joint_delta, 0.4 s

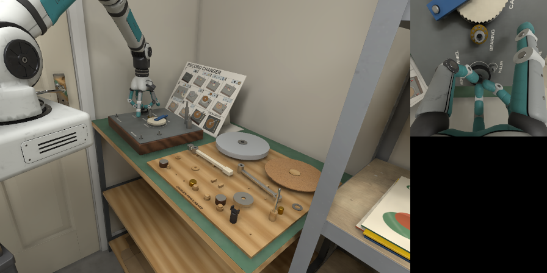R joints -20 49 81 0 50 -85, 650 211 79, 0 0 -100, -25 97 0, 13, tips 0 -14 130, 99 -32 141, 8 13 132, -8 13 132, -94 -31 144. Torso joints 755. Base. Camera -137 -542 436, 81 43 -41, 50 -86 8

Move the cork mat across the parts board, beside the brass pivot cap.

R500480502500519499506t500496502i509497492m502503501r498502500l484495488 B500500500
